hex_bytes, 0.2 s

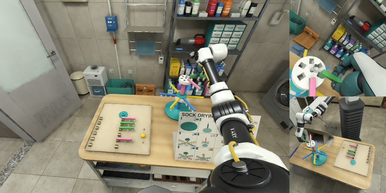R 328 442 689, -1 100 2, 10 -2 100, 6, tips 15 36 124, 24 57 126, 7 58 125, -10 43 56, -22 42 51. Base. Head -30 42. Camera 790, 0 67 74, 100 0 0

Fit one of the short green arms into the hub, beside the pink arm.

8107FE834800800800FFF800800800800800800800800800800800800800800800800800800800800
